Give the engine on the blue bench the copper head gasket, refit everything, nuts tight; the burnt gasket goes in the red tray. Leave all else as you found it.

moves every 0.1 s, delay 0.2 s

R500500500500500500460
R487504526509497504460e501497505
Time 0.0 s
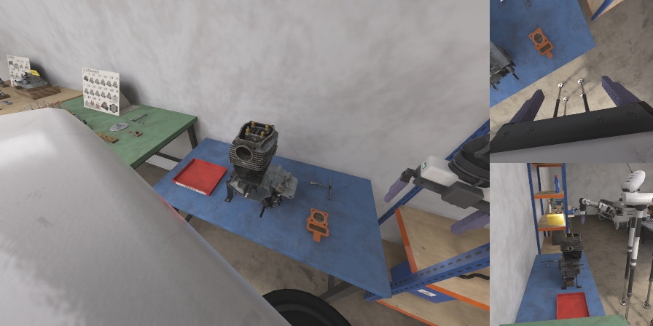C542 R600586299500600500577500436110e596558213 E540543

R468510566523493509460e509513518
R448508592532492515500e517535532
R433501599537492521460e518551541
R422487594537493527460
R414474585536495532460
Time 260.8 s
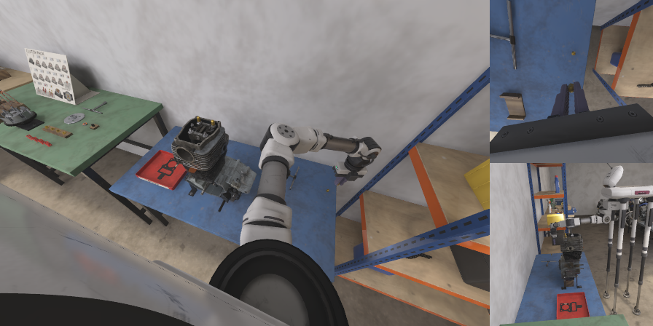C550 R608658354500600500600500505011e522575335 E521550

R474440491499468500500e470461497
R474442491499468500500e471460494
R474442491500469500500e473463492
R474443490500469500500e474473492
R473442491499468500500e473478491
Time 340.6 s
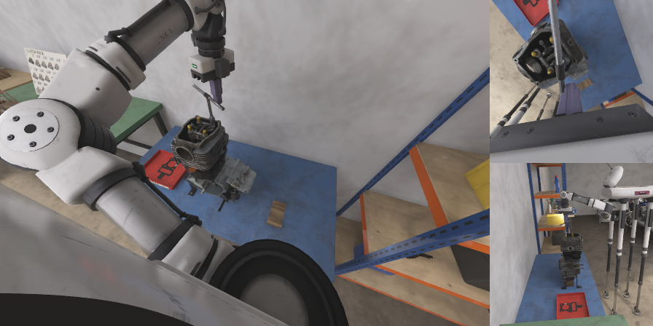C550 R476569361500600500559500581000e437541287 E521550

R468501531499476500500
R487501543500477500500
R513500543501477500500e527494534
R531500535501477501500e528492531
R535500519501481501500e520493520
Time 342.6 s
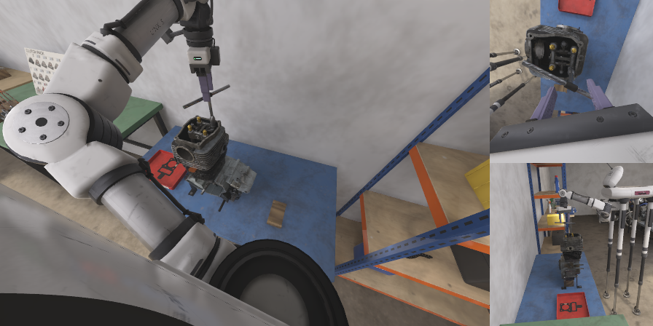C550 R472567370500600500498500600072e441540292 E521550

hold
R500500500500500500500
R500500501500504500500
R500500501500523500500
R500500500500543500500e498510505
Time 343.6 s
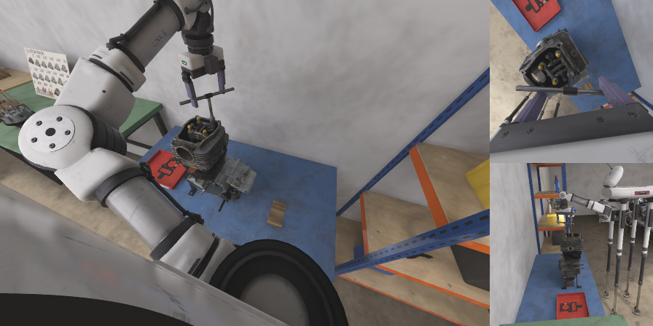C550 R472569370500600500579500561100e440544294 E521550

R500500500500555500500e500497498
R500500500500555500500
R500500500500556501500e500499500
R500500501500557501500e501496498
R500500501500557500500e501500502
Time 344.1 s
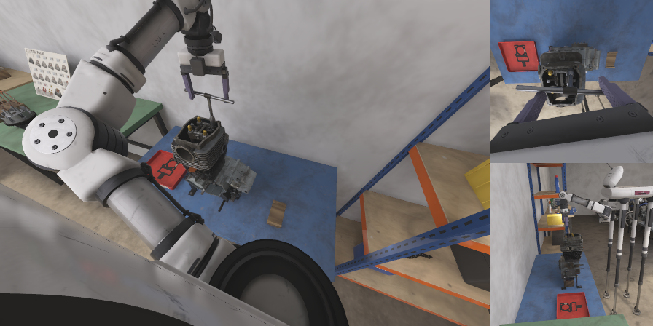C550 R472569369500600500594500465101e440545294 E521550

R501500501500558500500e500499500
R501500501500558500500e500500501
R501500501500559500500e501499500
R502500501500557500500e501498499
R502500501500542500500
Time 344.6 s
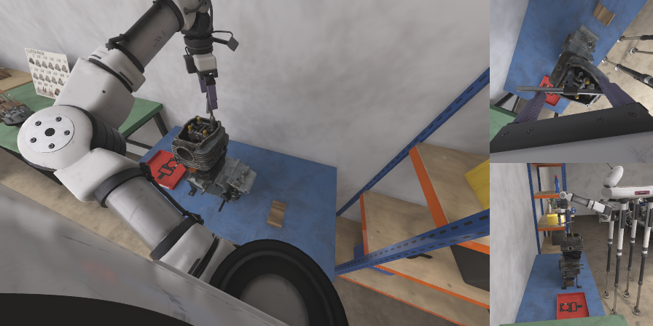C550 R472569369500600500522499403101e440544294 E521550

R502500501500527500500
R502500501500520500500
R502500501500519500500
R502500501500519500500e501501503
R503500501500519500500
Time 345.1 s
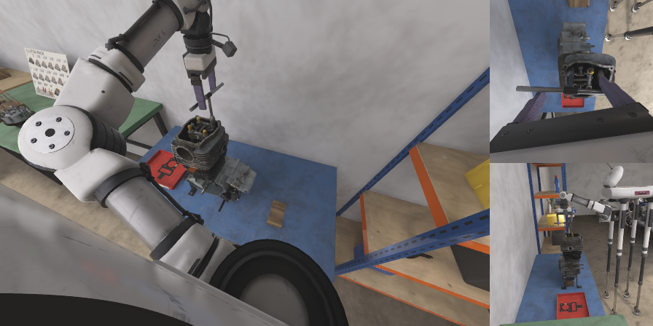C550 R472569369500600500482500402101e440545294 E521550

R503500501500518500500
R503500501500516500500
R503500501500516500500
R503500501500516500500e501499501
R503500501500516500500
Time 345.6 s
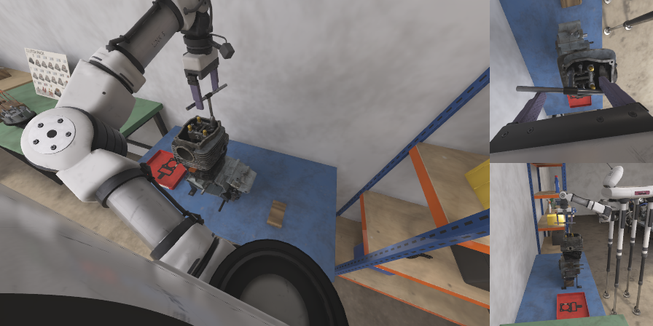C550 R472569370500600500469500405101e440545294 E521550

R503500501500516500500e501497499
R503500501500516500500
R503500501500515500500e501496499
R503500501500514500500
R503500501500514500500
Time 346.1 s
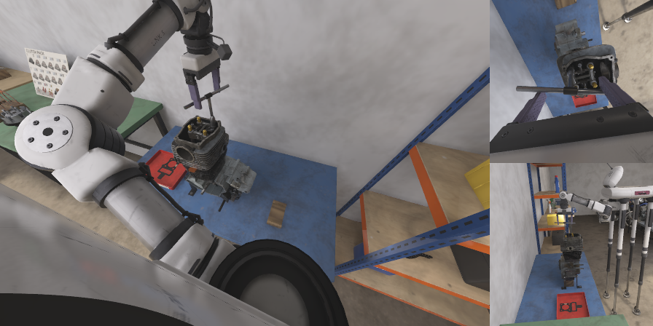C550 R472569370500600500460500409101e440543293 E521550

R503500501500515500500
R503500501500515500500
R503500501500518500500e501501502
R503500501500521500500
R503500501500522500500
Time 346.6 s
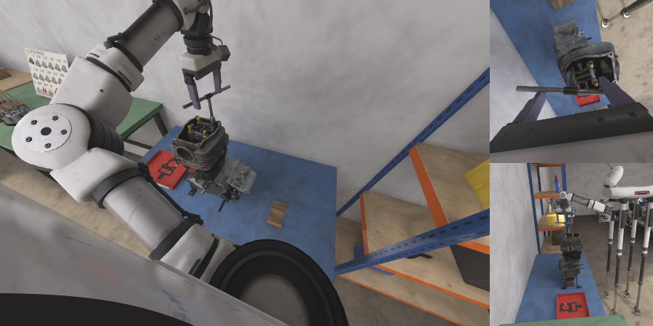C550 R472569370500600500452500412101e440543293 E521550

R503500501499523500500
R503500501499523500500
R503500501500523500500
R503500501500524500500e501502502
R503500501500524500500
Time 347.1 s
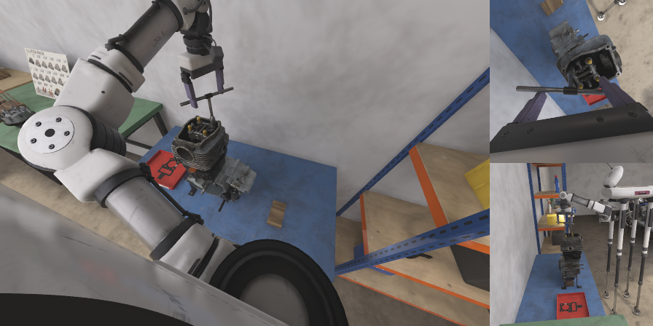C550 R471569370500600500435500424101e440545294 E521550

R503500501500524500500
R503500501500524500500
R503500501500524500500e501496500
R503500501500524501500e502490496
R503500500500524501500
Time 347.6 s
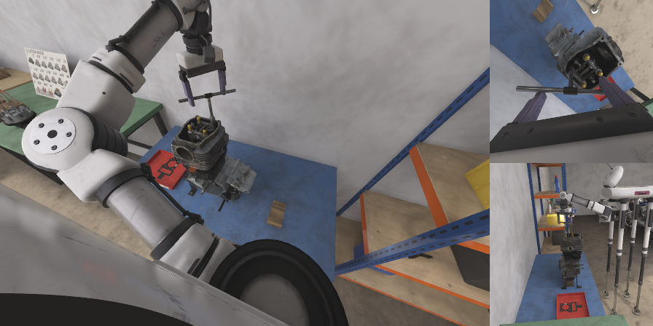C550 R471569370501600500420500440101e440545294 E521550

R500500500500500500500
hold
hold
hold
hold
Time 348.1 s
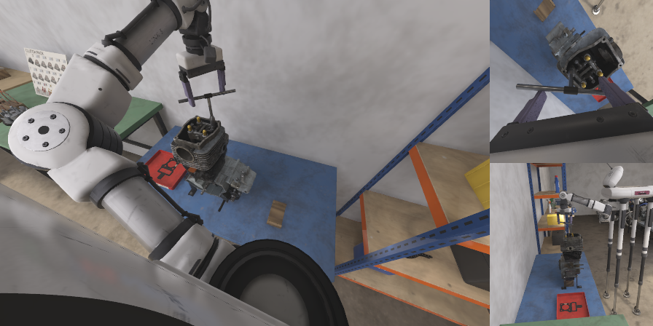C550 R471569370501600500423501437100e440543293 E521550

R500501500500486500500
R500501500500467501460
R500501500500456501460e503490497
R500501500500452500460
R500502500500451500500e501496499
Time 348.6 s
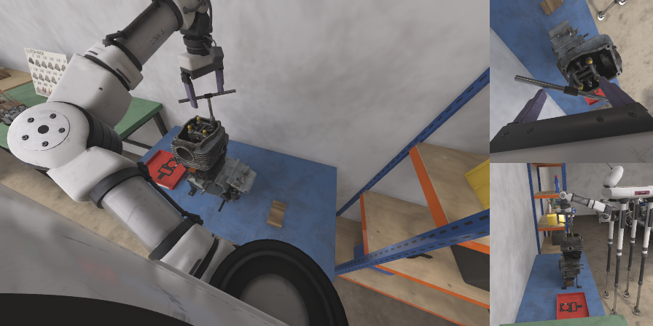C550 R472569370500600500453500412100e440541292 E521550

R501502500500451500460
R501503500500455500460e499503501
R501502500501463500460
R501501500500478500460
R500500500500492500460
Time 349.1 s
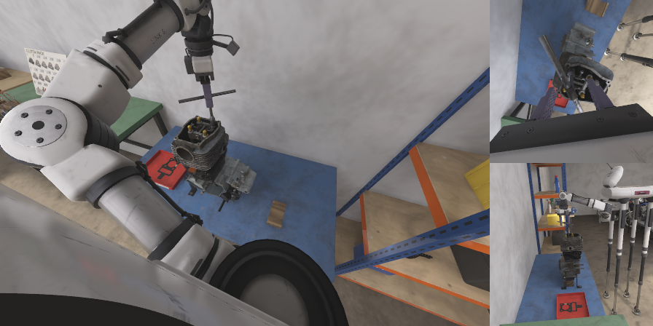C550 R472570370500600500534500406056e440541291 E521550

R500500500500499500460
R500500500500500500473
hold
hold
hold
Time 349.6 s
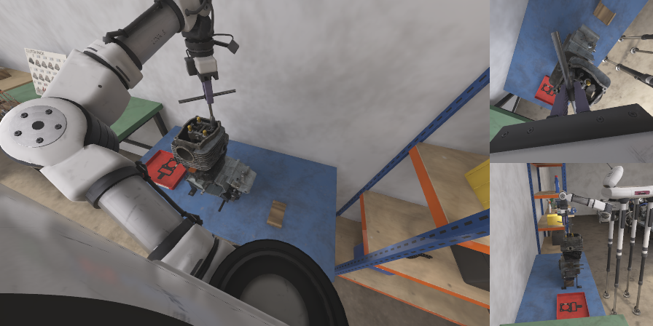C550 R472570370500600500541500409013e440540291 E521550

R500500500500499500500
R500499500501497500500
R500496500
R500492500
R500485500e504498505
R499479499500499500500e504499505
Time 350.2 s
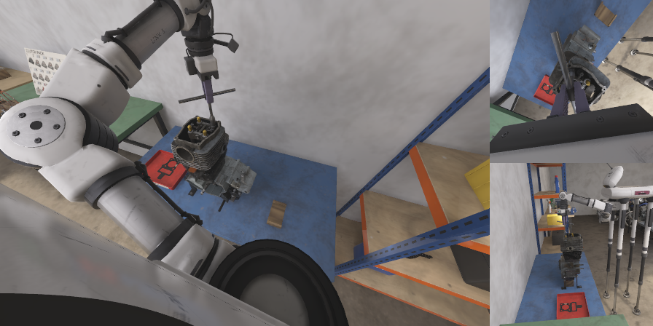C550 R472569370500600500543500410013e441540291 E521550

R490480495501494498500e497502498
R481485490502488496500e490502486
R473493485503484494500
R469497483504482494500
R468500483505480494500e480503465
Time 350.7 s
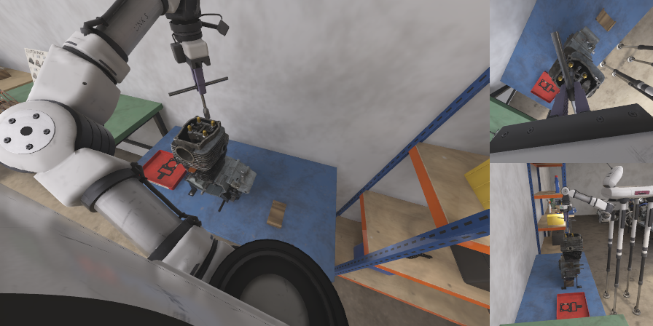C550 R465561366505600503556500417013e437541287 E521550

R470501484505481495500e484500464
R476504487504486496500e488502472
R485508492502491497500e491506482
R493506497
R498502499500499500500
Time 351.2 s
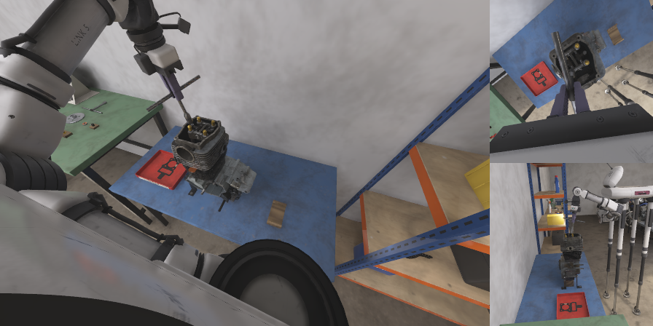C550 R451563358511599513578500437013e429543271 E521550

hold
hold
R500503500
R500507500501499500500
R498506498
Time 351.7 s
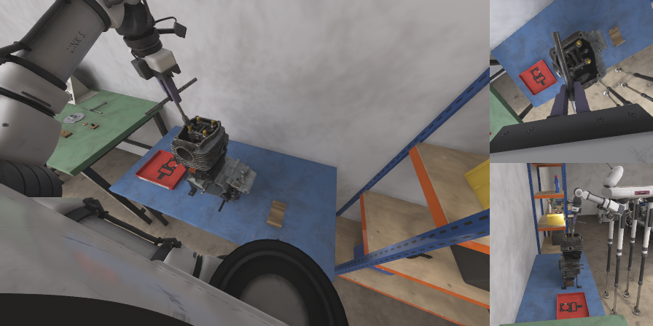C550 R451564358511599513578500438013e429544271 E521550

R498502497
R502500503
R505501507
R501501502
R496501495
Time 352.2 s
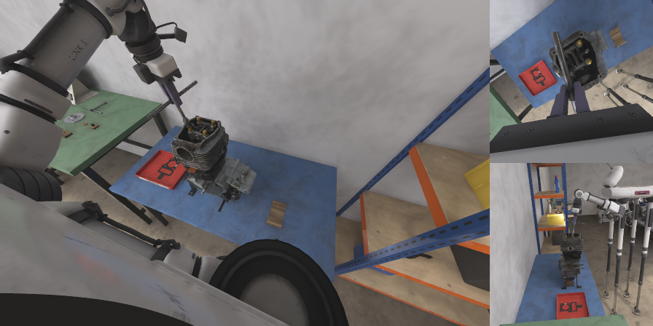C550 R451566359511599514579500439013e429545271 E521550

R498501498
R503500504e503496504
R501500501499500501500
R498500496
R501500500499500500500
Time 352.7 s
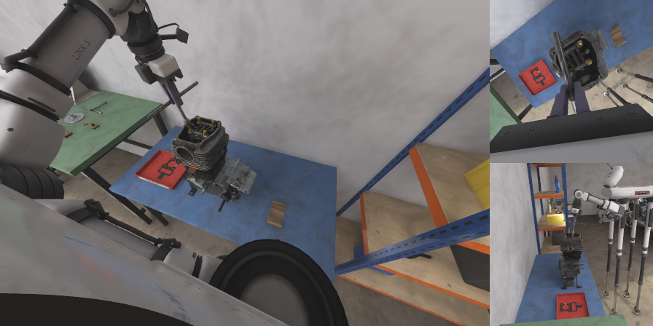C550 R451566358510599514579500439013e428544270 E521550

R506500508496500503500
R508499510494500505500
R507499508493500506500e511494521
R503499503494500505500e508499519
R501500501495500504500
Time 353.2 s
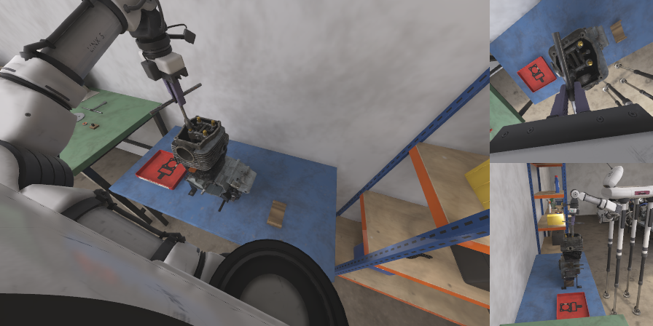C550 R453566361504600505579500439013e432542277 E521550

R500501499
R499501499498500501500
R499501499e502496500
hold
hold
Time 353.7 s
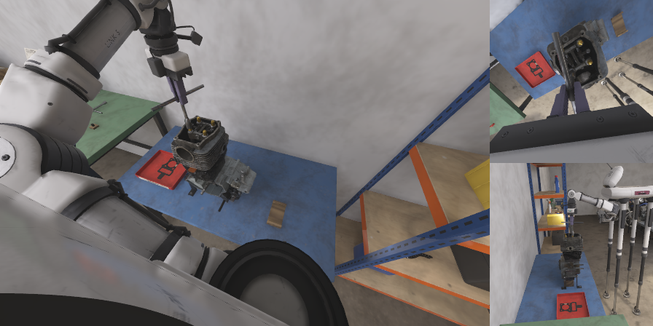C550 R453567361501600501579500439013e433542280 E521550

hold
R499504498498500502500
R499508498498500502515
R499507498
hold
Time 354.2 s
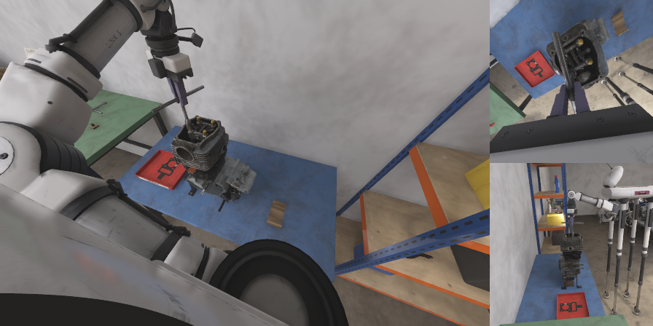C550 R453568361500600501579501439013e433542280 E521550

hold
hold
hold
R501498500
R501486499e503498505
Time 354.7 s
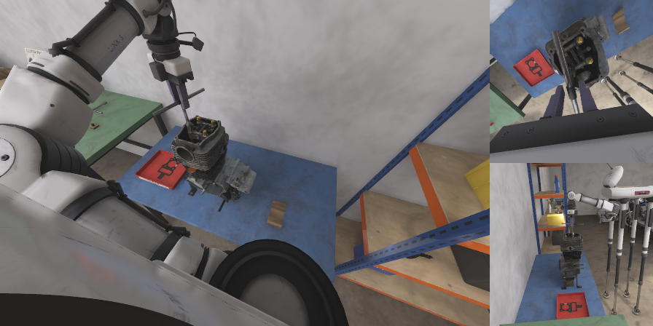C550 R453569361499600500579500439028e433542280 E521550

R502476495500500500472e503498506
R504483480e495502492
R506497467e490498474
R504512474e490499474
R502520488e494499483
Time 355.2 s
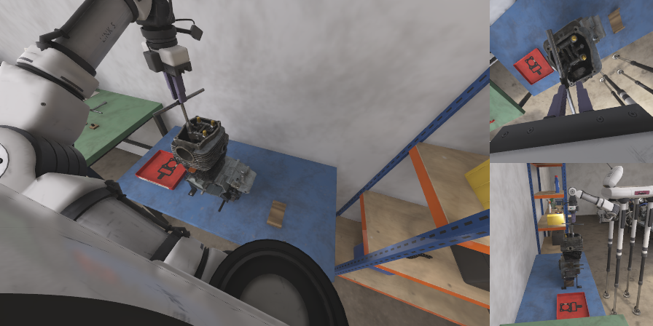C550 R455563353499600500579501438005e432542276 E521550

R501516498499500500500e497500492
R500506500
hold
hold
R489500501500496499500
